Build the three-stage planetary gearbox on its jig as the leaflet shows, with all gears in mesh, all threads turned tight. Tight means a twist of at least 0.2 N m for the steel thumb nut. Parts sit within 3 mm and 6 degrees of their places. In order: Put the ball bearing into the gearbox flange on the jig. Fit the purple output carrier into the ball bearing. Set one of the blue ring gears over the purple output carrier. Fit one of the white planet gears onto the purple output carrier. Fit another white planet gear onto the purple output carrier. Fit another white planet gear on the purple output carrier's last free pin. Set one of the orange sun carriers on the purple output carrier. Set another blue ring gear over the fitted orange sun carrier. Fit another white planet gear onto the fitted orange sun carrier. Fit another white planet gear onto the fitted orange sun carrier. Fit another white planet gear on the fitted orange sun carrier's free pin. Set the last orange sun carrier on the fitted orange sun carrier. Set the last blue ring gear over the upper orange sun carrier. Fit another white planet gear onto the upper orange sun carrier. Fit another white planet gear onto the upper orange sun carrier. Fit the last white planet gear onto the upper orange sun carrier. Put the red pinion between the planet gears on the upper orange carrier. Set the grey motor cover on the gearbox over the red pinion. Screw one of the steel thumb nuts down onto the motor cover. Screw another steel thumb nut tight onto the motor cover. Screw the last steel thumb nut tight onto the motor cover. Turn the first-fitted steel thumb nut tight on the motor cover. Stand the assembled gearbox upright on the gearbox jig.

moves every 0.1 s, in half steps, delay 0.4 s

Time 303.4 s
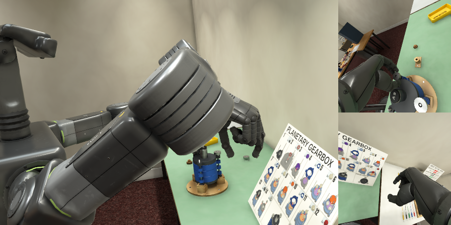C515 R533570421500600500595500468022t515522624i515572626m506544574r490540566l478539559e503524351 L512623574500600500571500430022t515472625i524436626m506435625r490460566l479461560e454573536

L499498499500542500500t500487498i499505499m500501499r500500497l500500497
L497498500500564500500m500503499l501500497e443492551
L496498502500586500500i499506498m500504498r500500497
L496498502500598500500t500489497i499507498m500505498r500500497l501499498
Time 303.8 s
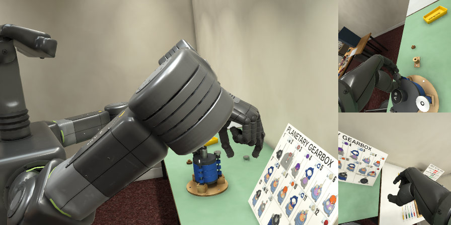C515 R532570422500600500595500468022t515522624i515572626m506544574r490540566l478539559e503524351 L512623574500600500565500424021t515473624i524437625m506437625r490460566l479461560e451573539

L497498500500604500500t500487496l500500498
L499498501500606500500i499507498r500500497l500500498e409494546
L499498501500606500500r500500497l500500498
L497498500499606499500l500499498
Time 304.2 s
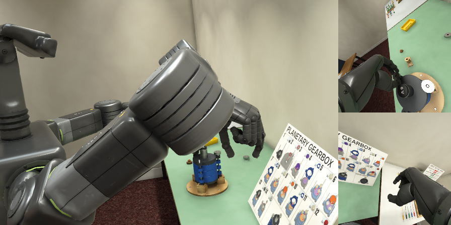C515 R533570421500600500595500468022t515522624i515572626m506544574r490540566l478539559e503524351 L512623574500600500523500403019t516471625i524437626m507437625r490460563l479460557e441572548

L497498500499604499500m499505498r500499497l500499498
L497498500499602499500
L500498500500596500500l500499498e466502509
L500498500500590497500t500488497r499499499
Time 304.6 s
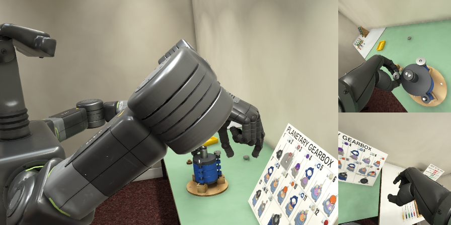C515 R532570422500600500595500468022t515522624i515572626m506544574r490540566l478539559e503524351 L512623574499600500452500412019t516471624i524437626m507437625r490460559l479460554e423572557

L500496500500584497500
L500496500499582499500
L500496500500570500500r500498499
L500496500500540497500
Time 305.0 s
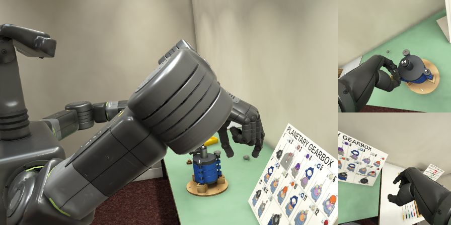C515 R532570422500600500595500468022t515522624i515572626m506544574r490540566l478539559e503524351 L512624574499600500407499463019t516471624i524437626m506437625r490459557l478459552e412573561

hold
hold
L499496499500500500500
hold
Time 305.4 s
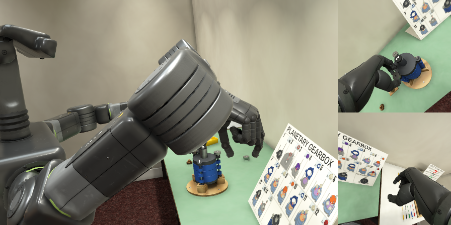C515 R532570422500600500595500468022t515522624i515572626m506544574r490540566l478539559e503525351 L512623574500600500401500514019t516471625i524437626m506437625r490457556l478458551e413576561

Lt499489497m500504499
L499496499500488500500t500495499i499503499m500502499
L499498499501472501500t500501500i500499500m500499500
L499498499501448501500t500501500
L499498499500428500500t500502500i500498500m500498500
L499498499500418500500t501502500i500498500m500498500
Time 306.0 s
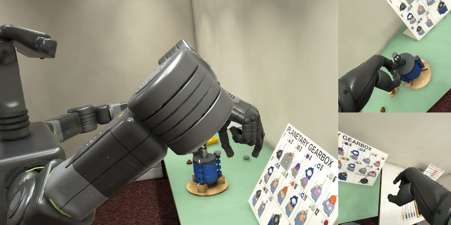C515 R532570422500600500595500468022t515522624i515572626m506544574r490540566l478539559e503525351 L512623574500600500401500516019t516471625i524438626m506437625r490457556l478458551e414576560

L499498499500412500500t501503500i500497500m500497500
L500498497500406500500t500502500m500498500
L500496497500400500500i500498500m500499500r500501501l500500501
L500496500500390500500r500502504l501502503e570492479
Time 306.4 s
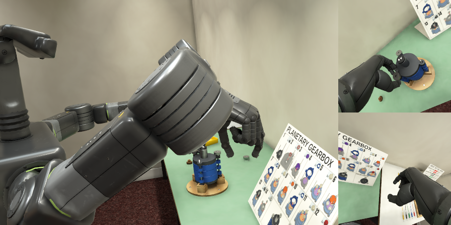C515 R532570422500600500595500468022t515522624i515572626m506544574r490540566l478539559e503525351 L512623574499600500400499490022t515473625i524436626m506436625r490457556l478458551e411574561

L500496500501382499500t500499500r500501503l501503504
L499496499501378501500r500502506l500501504
L497500497501378501500l500500502e608502445
L497500497500378503500r500500504l500500502
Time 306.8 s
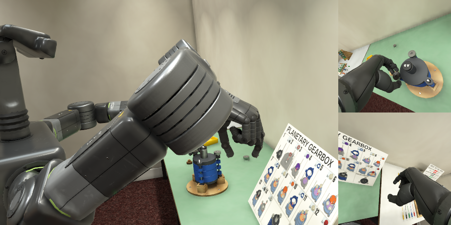C515 R532570422500600500595500468022t515522624i515572626m506544574r490540566l478539559e503525351 L512624574500600499431499428028t516475625i524433626m506433625r490457556l478458551e416573560

L497498497499388501500r500500502
L496500496499404501500t499499499r500500502l500500502
L496498496500426500500
L497498497501458501500l501500502
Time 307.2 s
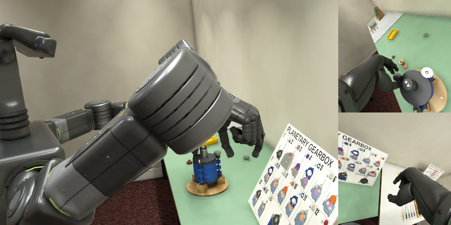C515 R533570422500600500595500468022t515522624i515572626m506544574r490540566l478539559e503524351 L512623574501600500506500400028t515475625i524432626m506433625r490460562l478460556e434573552

Lt501500500
L499498499500498500500
hold
Lt501499500i499503499r500500501l500500501
